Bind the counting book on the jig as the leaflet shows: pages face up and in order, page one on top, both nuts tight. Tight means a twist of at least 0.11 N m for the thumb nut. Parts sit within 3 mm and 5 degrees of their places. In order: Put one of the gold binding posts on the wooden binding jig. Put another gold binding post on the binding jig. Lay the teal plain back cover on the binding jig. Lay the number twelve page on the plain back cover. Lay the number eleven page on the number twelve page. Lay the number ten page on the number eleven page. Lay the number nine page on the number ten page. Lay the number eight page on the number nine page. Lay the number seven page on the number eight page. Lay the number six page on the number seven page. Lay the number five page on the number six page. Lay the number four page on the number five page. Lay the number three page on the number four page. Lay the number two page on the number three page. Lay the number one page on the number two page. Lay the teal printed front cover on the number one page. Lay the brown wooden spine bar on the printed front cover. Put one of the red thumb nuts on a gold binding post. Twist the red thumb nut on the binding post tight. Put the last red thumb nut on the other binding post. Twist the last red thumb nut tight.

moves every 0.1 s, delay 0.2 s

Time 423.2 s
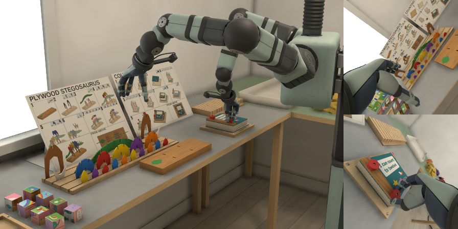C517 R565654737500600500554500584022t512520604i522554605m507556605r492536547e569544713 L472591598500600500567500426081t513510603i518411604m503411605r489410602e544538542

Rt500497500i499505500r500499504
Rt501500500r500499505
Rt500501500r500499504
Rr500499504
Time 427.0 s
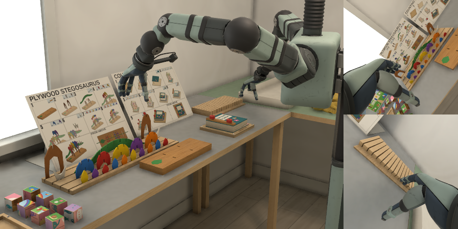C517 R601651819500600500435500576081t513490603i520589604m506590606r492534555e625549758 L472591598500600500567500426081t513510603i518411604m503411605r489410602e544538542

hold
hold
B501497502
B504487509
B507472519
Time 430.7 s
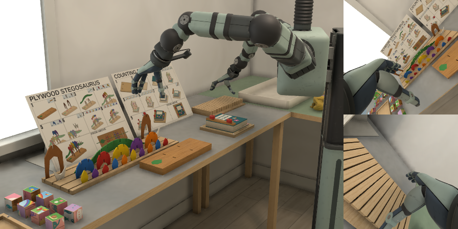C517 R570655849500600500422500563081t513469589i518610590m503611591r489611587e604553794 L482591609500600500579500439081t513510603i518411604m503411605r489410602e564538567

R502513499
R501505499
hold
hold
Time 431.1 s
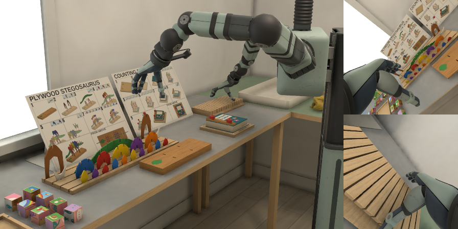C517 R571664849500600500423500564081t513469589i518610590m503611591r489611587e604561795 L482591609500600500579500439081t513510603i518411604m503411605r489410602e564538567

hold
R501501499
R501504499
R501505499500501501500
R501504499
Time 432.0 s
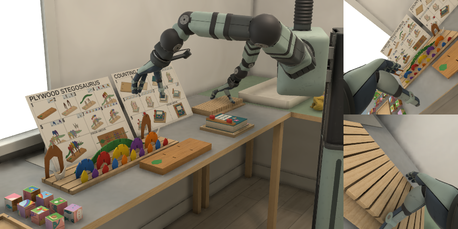C517 R571667849499600500423500564081t513469589i518610590m503611591r489611587e604564796 L482591609500600500579500439081t513510603i518411604m503411605r489410602e564538566

R501499499
hold
hold
hold
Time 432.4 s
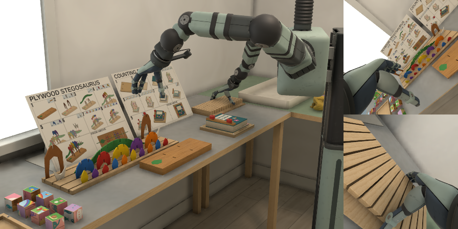C517 R571668848500600500423500564081t513468589i518610590m503611591r489611587e604565796 L482591609500600500579500439081t513510603i518411604m503411605r489410602e564538567

hold
hold
Rt500501501i500498501m500499501r500499501
R501500499t500504504i500495504m500496504r500496504
Rt500507506i500495504m500493506r500495504
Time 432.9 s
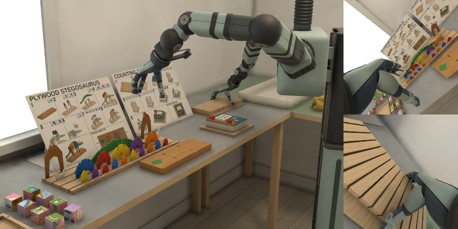C517 R571668849500600500423500564081t513469589i518610590m503611591r489611587e604565796 L482591609500600500579500439081t513510603i518411604m503411605r489410602e564538567

Rt500502502i500501500m500495504r500495504
Rt500502501i500497502m500499500r500496503
Rt500504502i500495502r500499500
Rt500505503i500494503m500498500r500499500
R501501499t499505504i500496503
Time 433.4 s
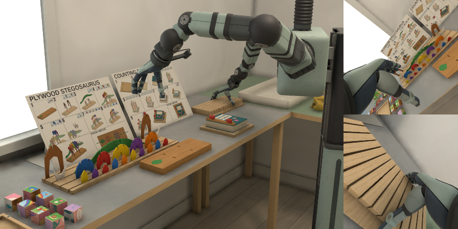C517 R571668848499600500423500564081t513470591i517607592m503607594r489607592e604565796 L482591609500600500579500439081t513510603i518411604m503411605r489410602e564538567

R501502499t499505504r501500500
hold
hold
R502502500
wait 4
R502502499501502500500
R503502499501503500500
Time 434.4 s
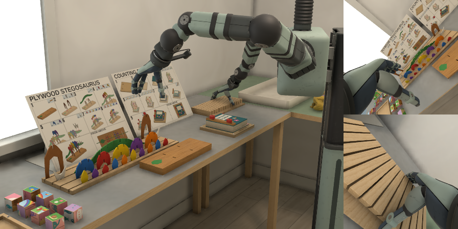C517 R570668848499600500423500564081t513471592i517607592m503607594r490607591e604565796 L482591609500600500579500439081t513510603i518411604m503411605r489410602e564538567

R504502499500504500500t500504502m500498501r499499500
R504502498500506500500
R505502497500508500500
R506502497500510500500
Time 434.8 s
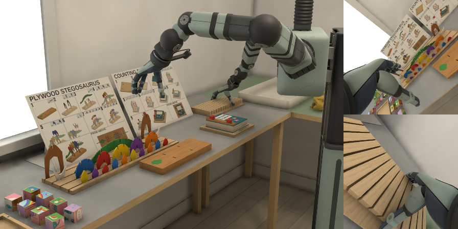C517 R571668848499600500425499566081t512471592i518607592m504607594r490608591e604564795 L482591609500600500579500439081t513510603i518411604m503411605r489410602e564538567

R506502496500511500500t504504503i499496502r499499501
R507502496500512499500
R507502496500512499500
R505502496500511500500t505503503i498497502m498497502r499497502
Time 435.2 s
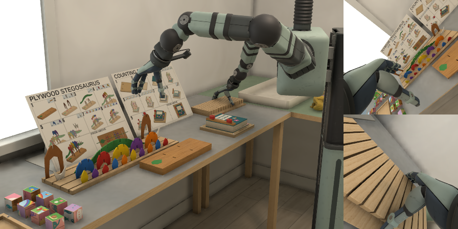C517 R571668847499600500434499575081t510471591i519607593m504608594r490609589e603562795 L482591609500600500579500439081t513510603i518411604m503411605r489410602e564538566

R504502497500510500500
R504502498t506504503i498498501
hold
hold
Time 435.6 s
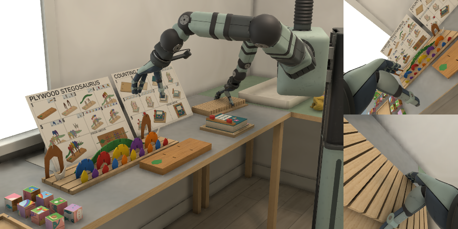C517 R572668846500600500444500583081t511471591i518606593m504608594r490610589e602559794 L482591609500600500579500439081t513510603i518411604m503411605r489410602e564538566

Ri499499501r498495503
Rt499505504i501495504m499495505r498496505
Rt492509507
Ri501487507
Rt496507506
Rt500506504r499495504
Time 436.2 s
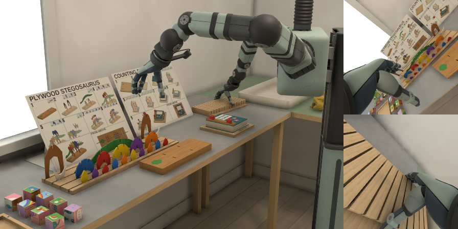C517 R572667846500600500446500584081t510471592i518606594m504608596r490611590e602559794 L482591609500600500579500439081t513510603i518411604m503411605r489410602e564538567

Rt501505504i499488506
Rt502505504
Rt502505504i498488505
Rt503505503r498495503
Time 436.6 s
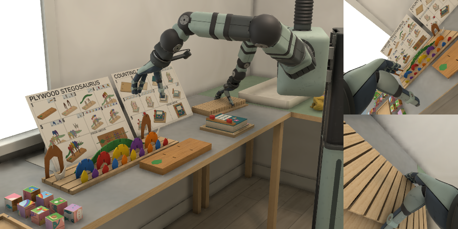C517 R572667846500600500447500585081t508472594i519605595m504608597r490611591e601559794 L482591609500600500579500439081t513510603i518411604m503411605r489410602e564538567

hold
hold
R504505499500503501500
R505505498500504501500
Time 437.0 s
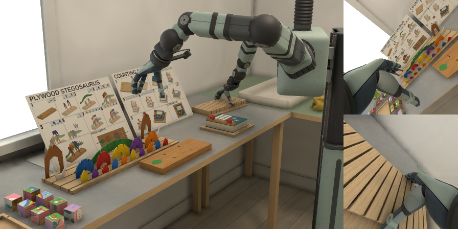C517 R572667846500600500446500584081t509472593i518604595m504607597r489610591e602559794 L482591609500600500579500439081t513510603i518411604m503411605r489410602e564538567

R505504498500506500500
R506504497500508500500
R506504496500512500500
R506505495500515500500
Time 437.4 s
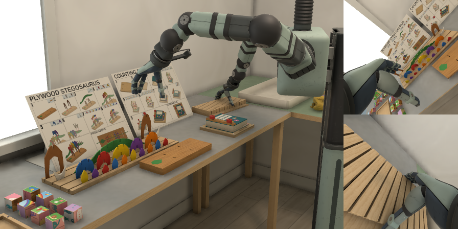C517 R572667846500600500450500586081t506472593i519604595m504608597r490611590e601559794 L482591609500600500579500439081t513510603i518411604m503411605r489410602e564538567

R506505495500516500500
R505505495501516501500
R505505495501517501500
R505505494500517501500
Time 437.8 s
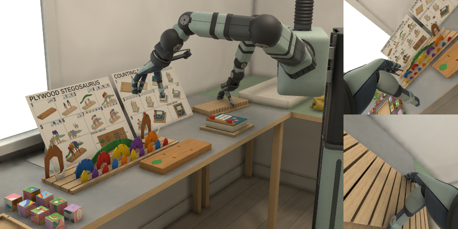C517 R573667844500600500465500594081t500473592i520602595m505608597r491612590e600557793 L482591608500600500579500439081t513510603i518411604m503411605r489410602e564538567

R505506494500518500500
R504507494501518500500
R504507494501518501500
R505508493501517501500
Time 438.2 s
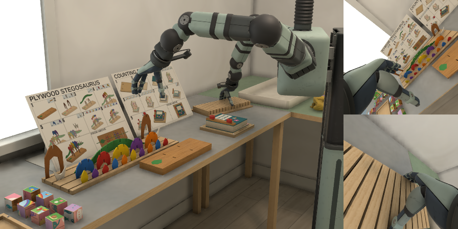C517 R574667842500600500483500599081t496473591i521601596m507609597r489612590e598557793 L482591608500600500579500439081t513510603i518411604m503411605r489410602e564538567

R506508494501514501500
R506508494501511501500
R505509495502508501500
hold
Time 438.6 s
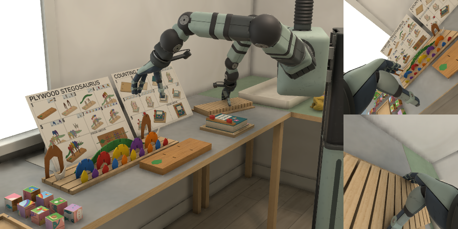C517 R574666841500600499500501600081t499474592i520598598m506607597r489611591e596557792 L482591608500600500579500439081t513510603i518411604m503411605r489410602e564538567

hold
R503505498501503500500t510503504i498496502m498497502r499497502
R502502499501501500500t503501501i499499500m499499500r500499501
R502500500t498499499i500501500m500500499r501500500
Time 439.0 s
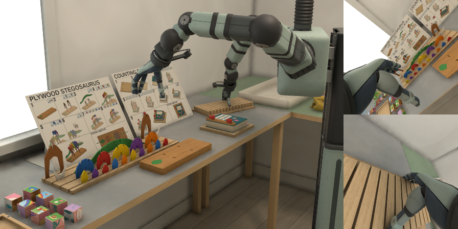C517 R574666841500600499502501600081t499474593i520598598m506607597r488611591e596557792 L482591608500600500579500439081t513510603i518411604m503411605r489410602e564538567

R501499499502501501500t497499498i500501499m500501499r501501499
R501499499t498498498i500501499m500501499r500501499
R502498501501500500500t499498498i500502499m500502499r500502498
R506498506499497500500t500497496i500504497m500503497r500503497
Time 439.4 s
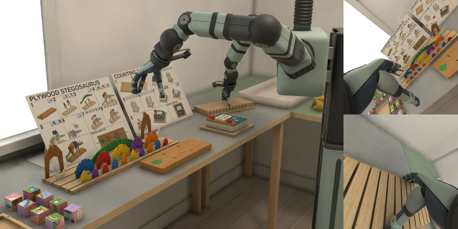C517 R573666841500600499502501600081t499473592i520599597m506608596r489611590e596557791 L482591609500600500579500439081t513510603i518411604m503411605r489410602e564538567

R510499512496495500500t505497497i500507495m499505495r500504495
R515501515494492500500t508497499i499508495m498504495r501501498
R518502516492490499500t510498500i498506496m498501497r501498500
R521502514492490499500m499499499
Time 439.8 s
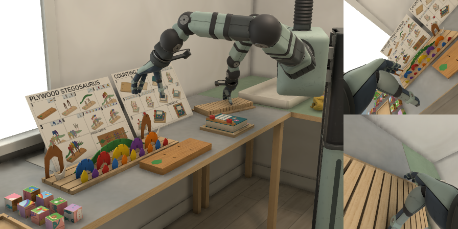C517 R576666843500600496498504600081t500470589i520603594m506611593r489614587e599556793 L482591609500600500579500439081t513510603i518411604m503411605r489410602e564538566

R519502510493492500500i499502499m499498500r500498501
R514501503496495500500t502500500i500501499
R509500496t503500500i500501499
R507499491500500500500
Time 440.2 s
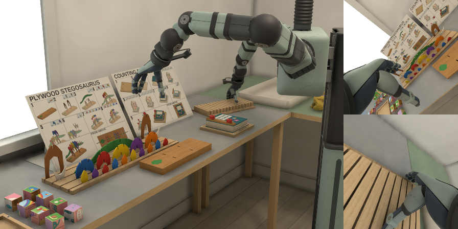C517 R585667849503599484483516597081t510469589i518610590m504611591r489612587e607558796 L482591609500600500579500439081t513510603i518411604m503411605r489410602e564538566

R509499490
R510499490r500499501
R511499489
R511499489r499497502
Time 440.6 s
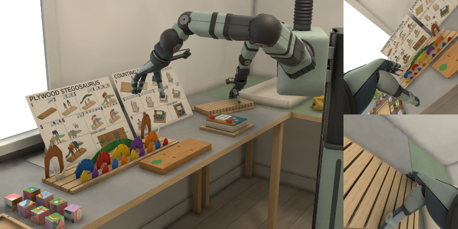C517 R588667846503599484482517597081t513469589i518610590m503611591r490613586e609556796 L482591609500600500579500439081t513510603i518411604m503411605r489410602e564538567

R510499489r499496503
R509499489r499496503
R509498489r499496503
R509498488r499495503
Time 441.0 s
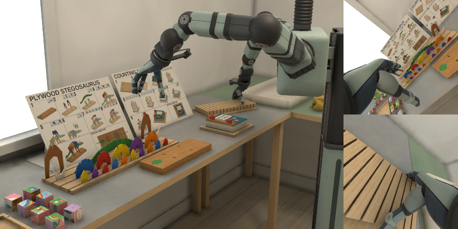C517 R592667842503599484482517597081t513469589i518610590m503611591r490613586e611554796 L482591609500600500579500439081t513510603i518411604m503411605r489410602e564538567

R508498489
R504496495
R500492501
R498484503
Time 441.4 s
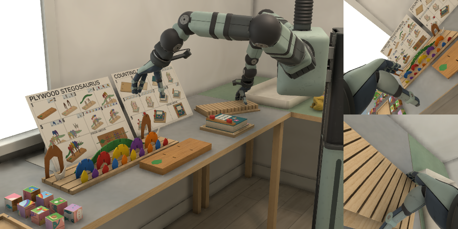C517 R595667837503599483482517597081t513469589i518610590m503611591r489611588e612551796 L482591609500600500579500439081t513510603i518411604m503411605r489410602e564538567

R499477503r500500501
R500478501r500502499
R501482500e502487496
R501490499r500502498
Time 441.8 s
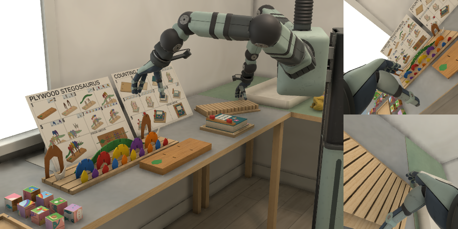C517 R594660839503599484482517597081t513469589i518610590m503611591r489609589e612546794 L482591609500600500579500439081t513510603i518411604m503411605r489410602e564538567

hold
hold
hold
R501499500
R497498496502499501500t500503503i500496503m500496503r501496503
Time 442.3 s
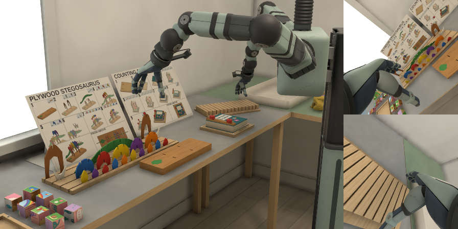C517 R594656839503599484482517597081t513469589i518610590m503611591r489611587e613542793 L482591609500600500579500439081t513510603i518411604m503411605r489410602e564538567

R489497489505497502500t500507506i500493506m500492506r501493506
R482497483508496503500t500510508i500490508m500490508r500490508
R477497479511495504500t500510507i500489508m500489508r500490508
R475496476512494505500i500489507m500489507r500489507
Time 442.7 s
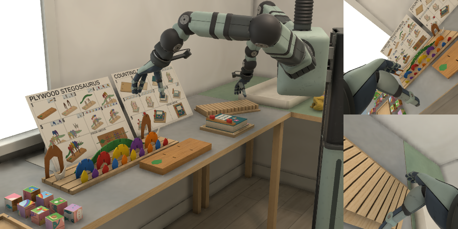C517 R592656837502599487480513597081t513472592i518607592m503607594r490608590e612541793 L482591609500600500579500439081t513510603i518411604m503411605r489410602e564538567

R474496476512493505500t500504502i500489506m500489506r500489507
R474496477512493505500t500504502i500489505m500489504r500489504
R475497476512493505500t500506503i500489503m500489502r500489502e488508499
R476497477511494505500t500507504i500491502m500489501r500489501
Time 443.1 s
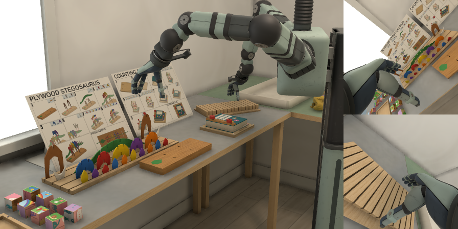C517 R582655829497600502473497596081t513481599i518595601m503595602r490596599e606541791 L482591609500600500579500439081t513510603i518411604m503411605r489410602e564538567

R476497477511494505500t500507503i500492501m500489500r500489500
R477498479511494505500t500508503i500492501m500489500r500489500
R477499479511494505500t500509502i500491500m500496500r500496500
R479501481510494504500t500510501i500496500m500496500r500496500
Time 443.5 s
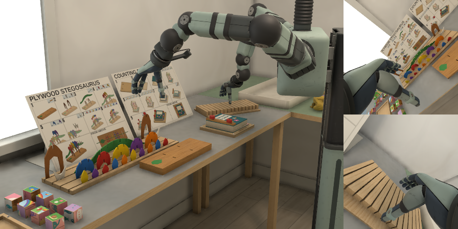C517 R569653819488597521464476590078t513489603i518581605m504579606r490580602e600545790 L482591609500600500579500439081t513510603i518411604m503411605r489410602e564538567

R480502482509495504500t500511500i500497500m500497500r500497500
R481502483508495504500t500510500i500497500
R482502483508495504500t500501500
R483502485508496504500t500512500i500490499m500495499
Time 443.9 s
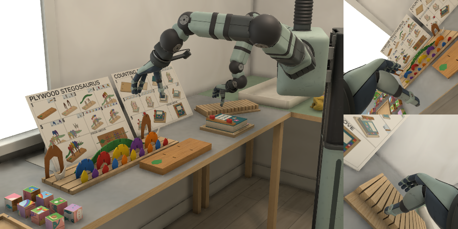C517 R558653811480592535458460581059t513501605i518573606m504572605r490573602e597556792 L482591609500600500579500439081t513510603i518411604m503411605r489410602e564538567

R486502487507497503500t500501500i500499500m500499500
R489501490505497502500t500501499i500502500
hold
hold
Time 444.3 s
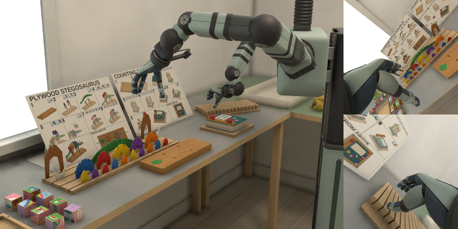C517 R551654805474586544455449573045t513510605i518566605m504569605r490572602e600571794 L482591609500600500579500439081t513510603i518411604m503411605r489410602e564538566

R500499499500500501500
R501499499
hold
hold
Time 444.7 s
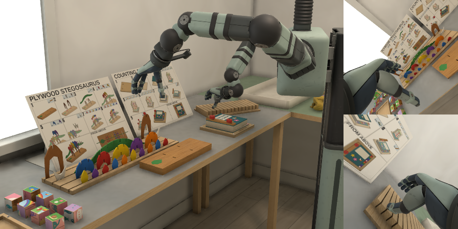C517 R549654804472584546455446571050t513508604i518570605m504570605r490572602e599572794 L482591609500600500579500439081t513510603i518411604m503411605r489410602e564538567

hold
R499506501
R499512503
R500515503
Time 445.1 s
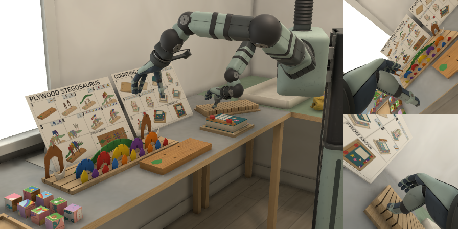C517 R549655804472584546455446571050t513508604i518570605m504570605r490572602e600572794 L482591609500600500579500439081t513510603i518411604m503411605r489410602e564538567

R500514501
R500511502
R500507504
R497503506
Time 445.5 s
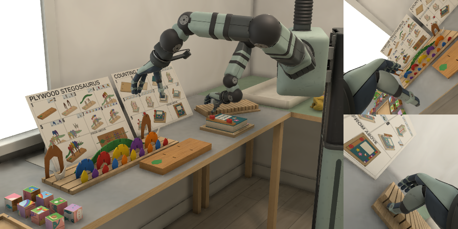C517 R549661805472584546455446571050t513508604i518570605m504570605r490572602e593574791 L482591609500600500579500439081t513510603i518411604m503411605r489410602e564538567

R493501508499499500500
R489500510499498500500
R487499513500498500500t500503501
R484499516501498500500
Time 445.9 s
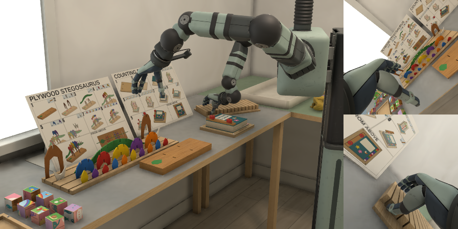C517 R546662808471585545454447571053t512505604i518570605m504570605r490572602e587572788 L482591609500600500579500439081t513510603i518411604m503411605r489410602e564538566

R483500518501498500500t500506501
R483500519500498500500
R484500520500497500500t501507500
R485500520500497500500
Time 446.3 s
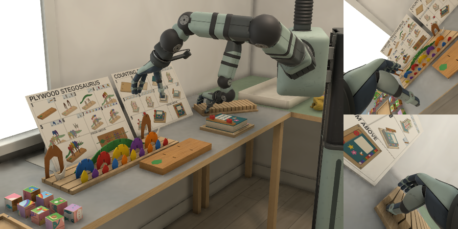C517 R540662814470584544452446570053t512504605i518570605m504570605r490572602e578568781 L482591609500600500579500439081t513510603i518411604m503411605r489410602e564538567

R486500520500498500500
R488499518500498500500t500506499
R490499516500498500500
R495500510
